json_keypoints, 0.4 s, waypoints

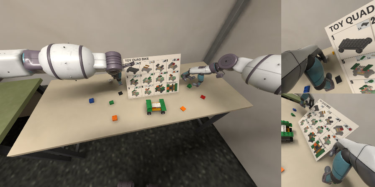R 769 -303 107, -1 7 -100, 60 80 5, 25, tips 24 27 133, 25 90 135, 9 55 93. L 704 229 136, 1 0 -100, -81 -58 -1, 26, tips 24 -26 133, 25 -90 135, 9 -55 93. Base. Head 6 51. Camera 217 8 610, 63 7 -77, 11 -99 0
{"right": {"points": [771.1, -311.9, 226.4, 755.7, -321.4, 105.6, 783.1, -285.3, 107.8], "thumb": [23.9, 26.8, 132.9], "index": [25.1, 90.2, 135.5], "middle": [8.8, 54.7, 92.7]}, "left": {"points": [703.0, 229.8, 255.6, 685.8, 216.0, 135.4, 723.2, 242.9, 135.8], "thumb": [24.3, -25.9, 133.1], "index": [25.0, -90.0, 134.8], "middle": [8.9, -54.8, 92.6]}, "base": [0.0, 0.0, 0.000], "head": [0.109, 0.885]}

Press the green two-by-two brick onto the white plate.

{"right": {"points": [889.3, -334.0, 226.0, 869.1, -342.7, 105.8, 909.8, -321.7, 106.2], "thumb": [23.9, 26.7, 132.9], "index": [25.1, 90.2, 135.4], "middle": [8.8, 54.7, 92.8]}, "left": {"points": [703.1, 230.5, 255.6, 685.7, 216.5, 135.5, 723.4, 243.6, 135.8], "thumb": [24.4, -25.8, 133.1], "index": [25.0, -89.6, 134.8], "middle": [8.9, -55.0, 92.0]}}
